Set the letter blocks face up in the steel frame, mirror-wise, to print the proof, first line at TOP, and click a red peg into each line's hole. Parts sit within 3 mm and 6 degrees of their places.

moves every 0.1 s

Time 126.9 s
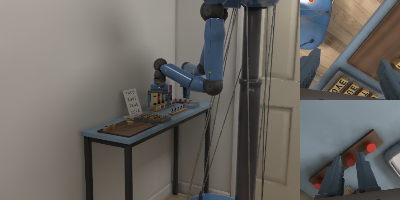C511 R565628921500600500551500414024e589563845 L512608742496600502400496506094e579572700

R500507500
R500508500
R500505500
hold
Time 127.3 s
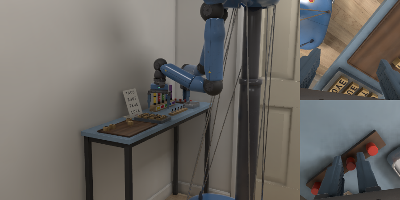C511 R565631921500600500551500414024e589562845 L512608742496600503400496506094e579572700

hold
R500500500500500500476
hold
hold
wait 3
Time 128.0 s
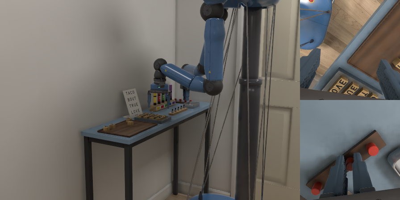C511 R565631921500600500551500414015e589562845 L512608742496600502400496506094e579572700

hold
hold
R500489500
R500479499
R499479496501501500500
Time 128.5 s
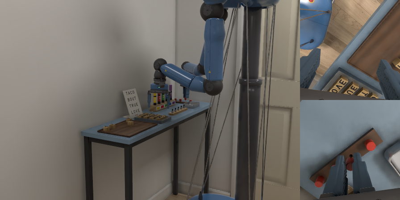C511 R565627921500600500551500414014e589563845 L512608742496600502400496506094e579572700

R498483492502502500500
R493484482504503501500
R488483471506503503500
R481482458507502504500
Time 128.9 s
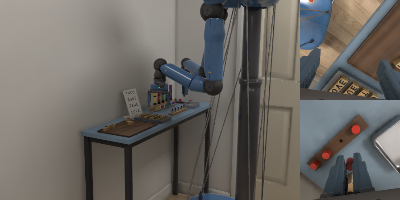C511 R562619913498600506547507412014e590567834 L512608742496600502400496506094e579572700

R476482449506500504500
R472485444505497503500
R470489443503494503500
R469494443501492503500
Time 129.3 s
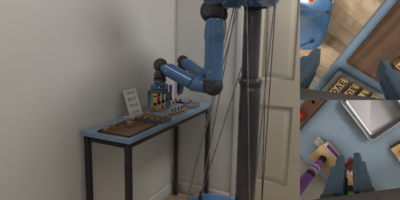C511 R549612887492599514551517416014e596571815 L512608742496600502400496506094e579572700

R468498444500491503500
R466500444499489502500
R466502443498489502500
R465504443497489501500
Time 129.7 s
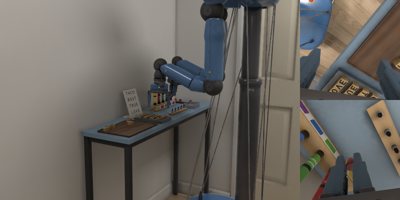C511 R535612862487599512563517424014e602572806 L512608742496600502400496506094e579572700

R464505444497488500500
R463507446496488499500
R462508447496488499500
R460510448496488497500
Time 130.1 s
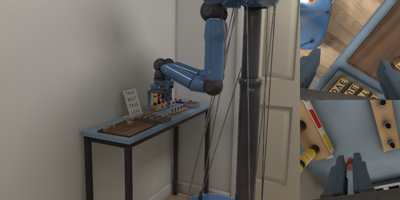C511 R519615838488599505576512436014e601572807 L512608742496600502400496506094e579572700

R459511449497489496500
R458513451497490495500
R459514454497491494500
R465512462498493494500
